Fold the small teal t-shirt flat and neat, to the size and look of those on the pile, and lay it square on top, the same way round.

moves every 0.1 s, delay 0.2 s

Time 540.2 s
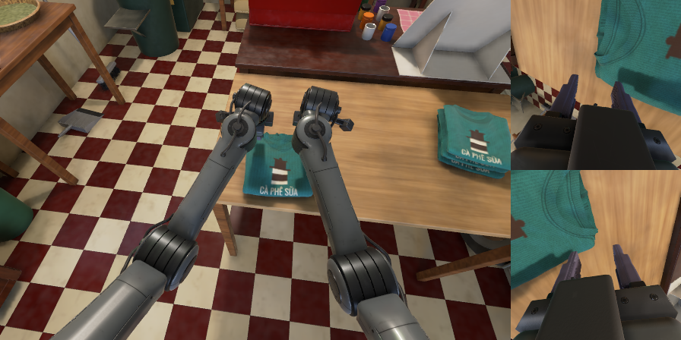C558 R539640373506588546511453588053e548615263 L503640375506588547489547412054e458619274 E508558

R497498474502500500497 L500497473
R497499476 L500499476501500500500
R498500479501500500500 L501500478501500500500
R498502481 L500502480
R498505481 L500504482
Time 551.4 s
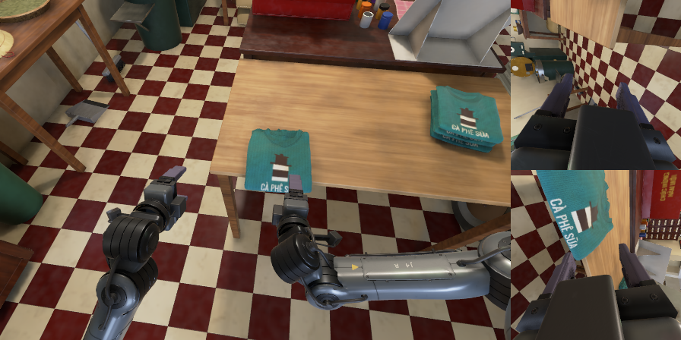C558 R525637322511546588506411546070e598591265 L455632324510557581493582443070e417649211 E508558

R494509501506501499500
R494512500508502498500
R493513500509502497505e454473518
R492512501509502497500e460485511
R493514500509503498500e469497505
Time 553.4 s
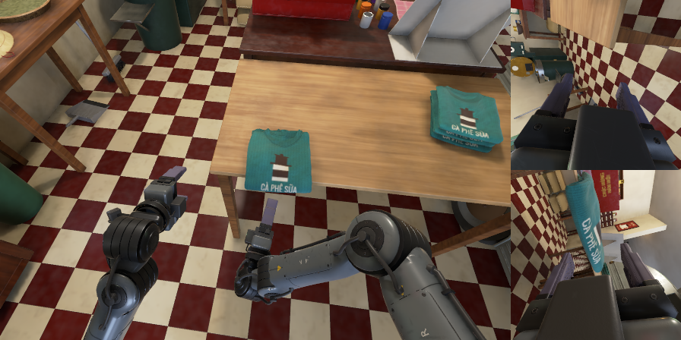C558 R513661322527490596499401490075e552594274 L455632324510557581493582443070e417649211 E508558

R501500503
R502500505
R502500509
R503499512501500500500e505502500
R504499513
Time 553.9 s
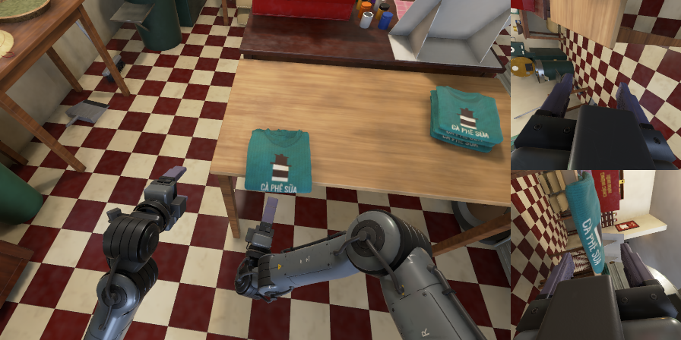C558 R514661325527490596500401490075e552593274 L455632324510557581493582443070e417649211 E508558

R505499513
R504498513
R503499513
R503499513
R504499512501500500497
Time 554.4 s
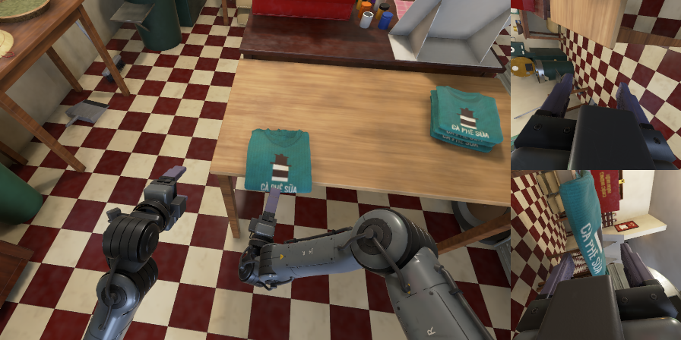C558 R516660332527489596499401489075e554593275 L455631324510557581493582443070e417649211 E508558

R504499512
R503500512
R503500510
R502499506
R501499503500500500497
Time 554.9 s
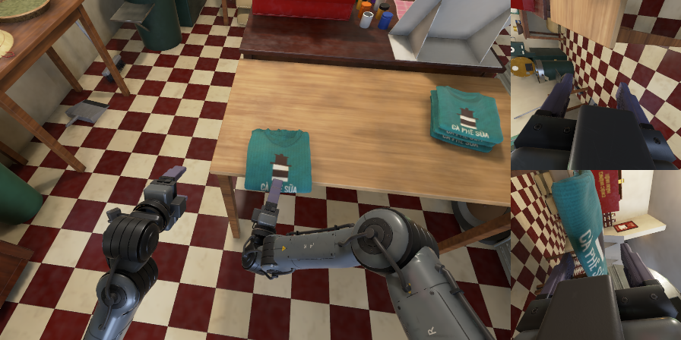C558 R518660339527488595499401488072e554593275 L455631324510557581493582443070e417649211 E508558

R500499501500500500489
R500498500
R500497501500500500490
hold
R500498501500500500490
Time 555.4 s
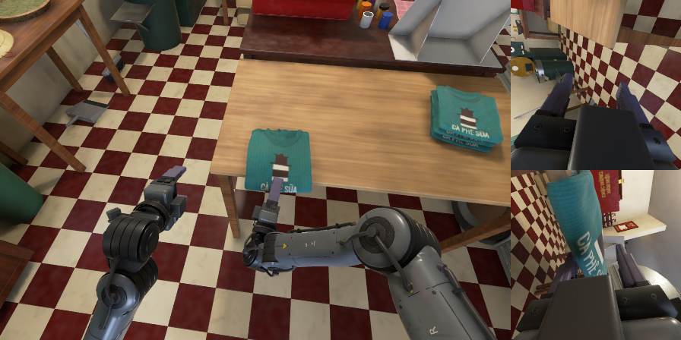C558 R518659340527488595499401488051e555592275 L455631324510557581493582443070e417649211 E508558

R500498501
R500499501500500500490
hold
R501500501500500500491
R501501501499500500500
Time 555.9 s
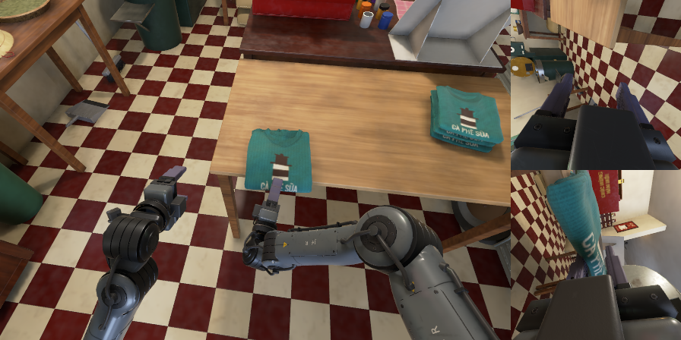C558 R518658340527488595500401488031e555591275 L455631324510557581493582443070e417649211 E508558

R500502501499500500490
R500503500499500500500
R500504500498500500494
R500504501
R500503501499500500500
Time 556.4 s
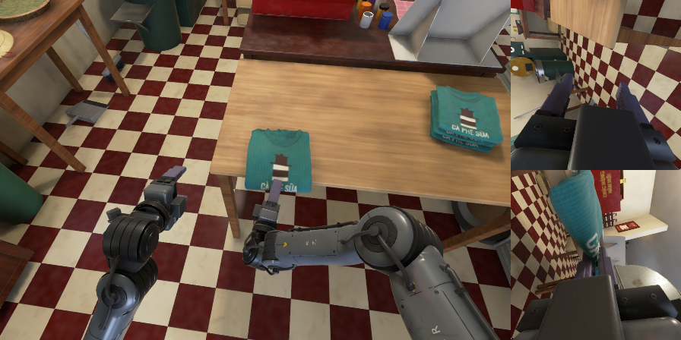C558 R518660340527490596500400490007e556592275 L455631324510557581493582443070e417649211 E508558

R500503500
hold
R500501500
hold
hold
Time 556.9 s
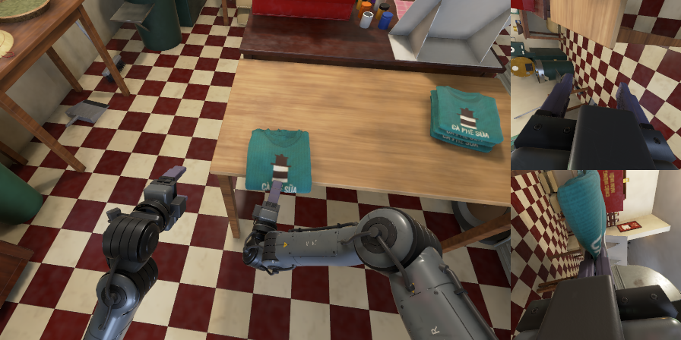C558 R518661341527491596500400491007e556593275 L455631324510557581493582443070e417649211 E508558

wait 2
R500499500499500500500
R500498500498500500500
R500497501497500500500
R500495501497500500500
R500494500496500500500
R500493500494500501500
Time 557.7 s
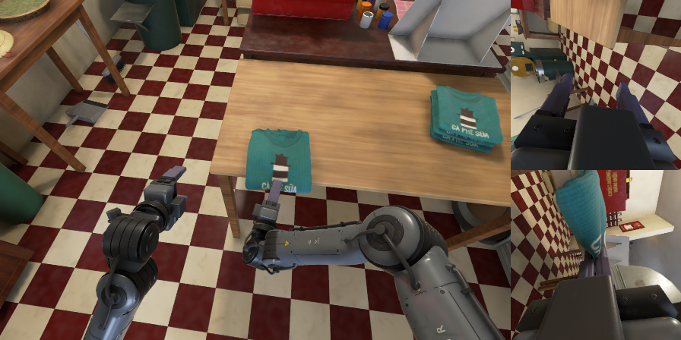C558 R518659341527495596500400495007e558591275 L455631324510557581493582443070e417649211 E508558

R500491501494500501500
R501490501494500500500
R500490501493500500500
R500489501493500500500
R500489501494500501500
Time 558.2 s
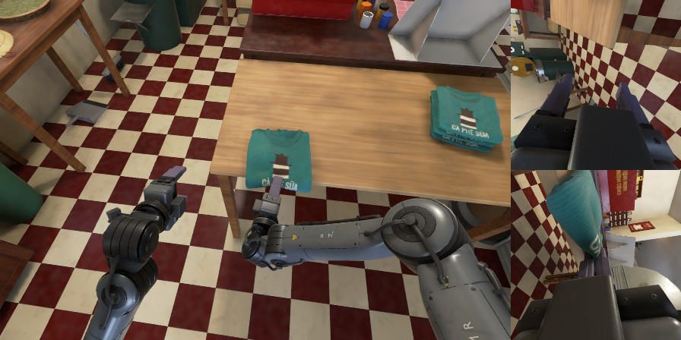C558 R518655341528507596500400507007e567587276 L455631324510557581493582443070e417649211 E508558

R500489501494500501500
R500489501493500500500
R500488502493500500500
R500488503493500501500
R500488503493500501500
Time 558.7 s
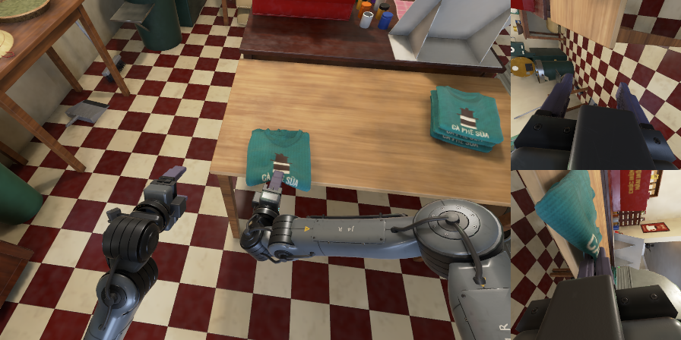C558 R518648342528520594501402520007e577587275 L455631324510557581493582443070e417649211 E508558

R500487503493499500500
R500487504493499500500
R501487505493500501500
R501486505494500501500
R500485506494500500500
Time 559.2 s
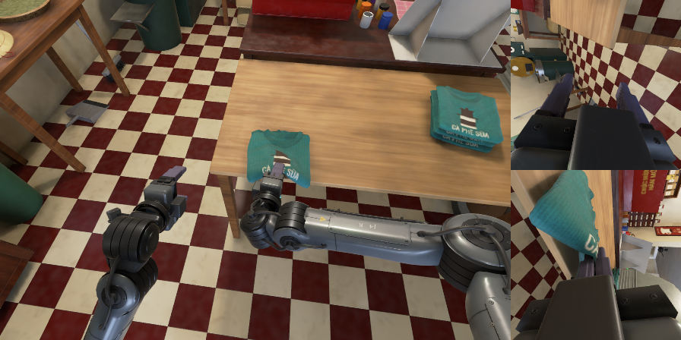C558 R519641344527533590502406534007e586593270 L455631324510557581493582443070e417649211 E508558

R500486506493500500500
R500487506493500500500
R500487505494500501500
R500489505496500501500
R500491504497500500500
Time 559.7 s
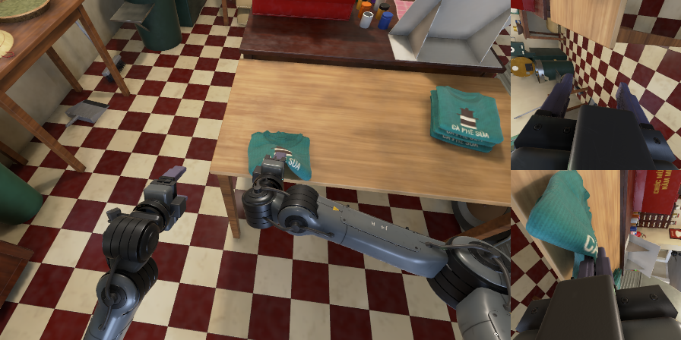C558 R519633347526545585503411546007e587604265 L455631324510557581493582443070e417649211 E508558

R500493503497500500500
R500495502498500500500
hold
hold
hold
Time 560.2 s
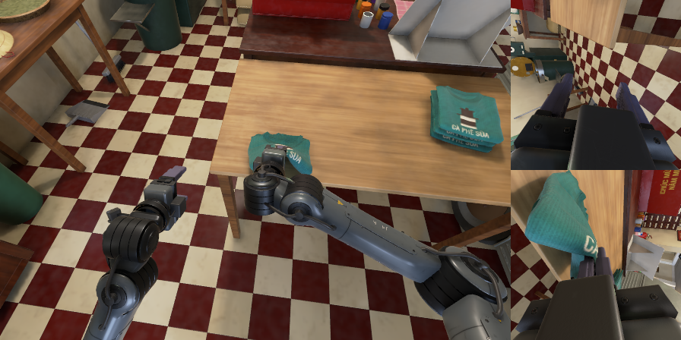C558 R519630348526549583503413550007e585608263 L455631324510557581493582443070e417649211 E508558

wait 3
R500498501499500500500
R500497502498500500500
R500496504497500500500
R500495505496500500500
R500493506495500500500
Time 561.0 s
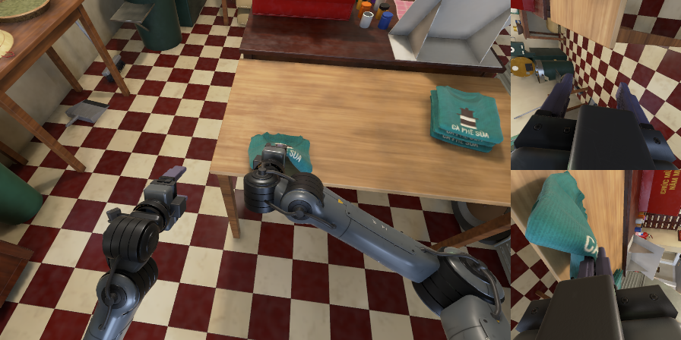C558 R519629349526550582503414551007e583610263 L455631324510557581493582443070e417649211 E508558

R500492506495500501500
R501491507494500501500
R501491508493500500500
R501490508494500500500
R501489507494500500500
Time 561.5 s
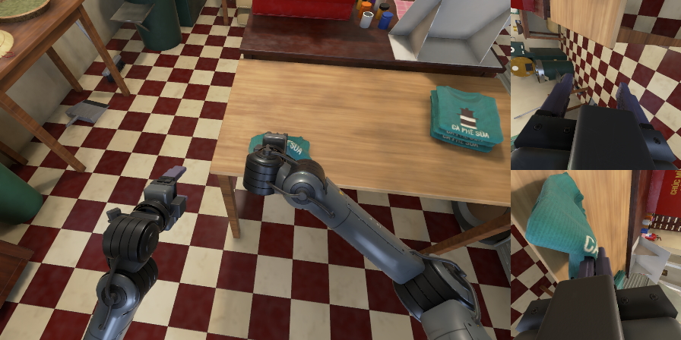C558 R519625353526559576504420560007e574616262 L455631324510557581493582443070e417649211 E508558

R501489507493500500500
R501489507493501501500
R500489507494501501500
R501488506494500500500
R501488506495500500500
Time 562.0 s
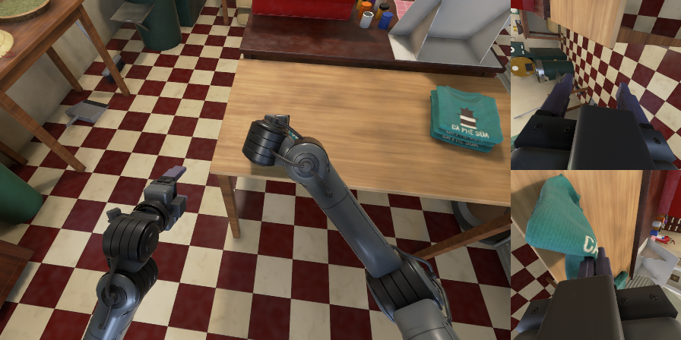C558 R520619357525569568505429570007e563616263 L455631324510557581493582443070e417649211 E508558

R501488506496500500500
R501487507497500500500
R501486507497500500500
R501486506497500500500
R500486506497500500500
